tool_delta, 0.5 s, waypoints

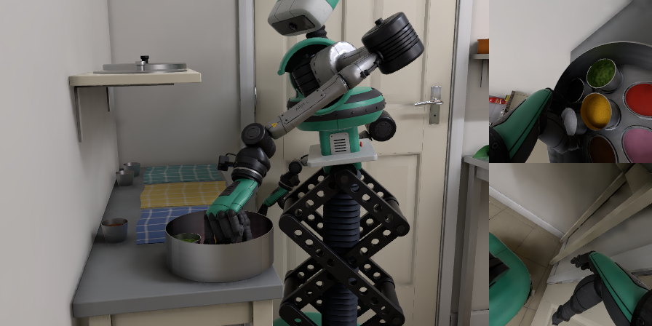R 109 607 1782, 17 99 1, -99 17 -2, 96, tips 15 -12 123, 21 106 124, 4 106 125, -13 107 122, -28 104 102. L -29 356 874, 18 96 -20, 76 0 65, 35, tips 15 -11 124, 15 -78 125, 6 -45 63, -10 -42 57, -22 -42 52. Base. Camera 1211, 0 21 98, 100 2 0

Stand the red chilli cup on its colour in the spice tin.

Rt500500500 L498501494500500500505t500502500i500494500m500500506r500501504l501501503 B500500500
